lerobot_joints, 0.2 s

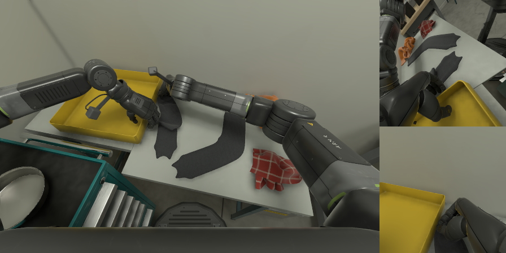R joints 66 8 -81 76 26 -51 102, 582 128 33, 13 57 -81, 99 -17 4, 0, tips 14 38 125, 17 50 125, 5 49 126, -13 47 122, -27 49 110. L joints 77 52 -86 105 96 -65 -53, 417 175 40, 14 18 -97, 17 96 20, 40, tips 15 -19 125, 21 -74 126, 4 -75 125, -12 -75 122, -28 -77 109. Torso joints 331. Base. Head 0 55. Camera 73 2 531, 56 0 -83, 0 -100 0
{"right_j1.pos": 65.6, "right_j2.pos": 8.0, "right_j3.pos": -80.9, "right_j4.pos": 75.8, "right_j5.pos": 25.6, "right_j6.pos": -51.5, "right_j7.pos": 102.0, "right_grip.pos": 0, "right_thumb_x.pos": 13.5, "right_thumb_y.pos": 37.6, "right_thumb_z.pos": 124.8, "right_index_x.pos": 17.1, "right_index_y.pos": 50.3, "right_index_z.pos": 125.3, "right_middle_x.pos": 4.7, "right_middle_y.pos": 49.4, "right_middle_z.pos": 125.7, "right_ring_x.pos": -12.6, "right_ring_y.pos": 47.2, "right_ring_z.pos": 122.0, "right_little_x.pos": -27.4, "right_little_y.pos": 49.3, "right_little_z.pos": 109.7, "left_j1.pos": 77.4, "left_j2.pos": 51.7, "left_j3.pos": -86.4, "left_j4.pos": 105.5, "left_j5.pos": 96.0, "left_j6.pos": -64.8, "left_j7.pos": -53.0, "left_grip.pos": 41, "left_thumb_x.pos": 15.1, "left_thumb_y.pos": -19.4, "left_thumb_z.pos": 124.6, "left_index_x.pos": 20.5, "left_index_y.pos": -73.8, "left_index_z.pos": 125.6, "left_middle_x.pos": 3.9, "left_middle_y.pos": -74.6, "left_middle_z.pos": 125.3, "left_ring_x.pos": -12.0, "left_ring_y.pos": -75.5, "left_ring_z.pos": 121.5, "left_little_x.pos": -27.6, "left_little_y.pos": -76.8, "left_little_z.pos": 109.2, "t1.pos": 331.1, "forward.pos": 0.0, "left.pos": 0.0, "turn_left.pos": 0.0, "pan.pos": 0.0, "tilt.pos": 55.0}

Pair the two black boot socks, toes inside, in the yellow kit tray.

{"right_j1.pos": 65.6, "right_j2.pos": 8.0, "right_j3.pos": -80.9, "right_j4.pos": 75.8, "right_j5.pos": 25.6, "right_j6.pos": -51.5, "right_j7.pos": 102.0, "right_grip.pos": 1, "right_thumb_x.pos": 17.3, "right_thumb_y.pos": 60.7, "right_thumb_z.pos": 116.0, "right_index_x.pos": 19.2, "right_index_y.pos": 36.1, "right_index_z.pos": 119.6, "right_middle_x.pos": 4.4, "right_middle_y.pos": 43.6, "right_middle_z.pos": 122.8, "right_ring_x.pos": -12.6, "right_ring_y.pos": 47.1, "right_ring_z.pos": 122.1, "right_little_x.pos": -27.4, "right_little_y.pos": 49.7, "right_little_z.pos": 109.7, "left_j1.pos": 77.4, "left_j2.pos": 51.7, "left_j3.pos": -86.3, "left_j4.pos": 105.5, "left_j5.pos": 96.0, "left_j6.pos": -64.8, "left_j7.pos": -53.0, "left_grip.pos": 32, "left_thumb_x.pos": 15.1, "left_thumb_y.pos": -24.4, "left_thumb_z.pos": 124.6, "left_index_x.pos": 20.5, "left_index_y.pos": -67.8, "left_index_z.pos": 125.6, "left_middle_x.pos": 3.9, "left_middle_y.pos": -69.7, "left_middle_z.pos": 125.2, "left_ring_x.pos": -12.0, "left_ring_y.pos": -70.5, "left_ring_z.pos": 121.5, "left_little_x.pos": -27.6, "left_little_y.pos": -71.8, "left_little_z.pos": 109.2, "t1.pos": 331.1, "forward.pos": 0.0, "left.pos": 0.0, "turn_left.pos": 0.0, "pan.pos": 0.0, "tilt.pos": 55.0}
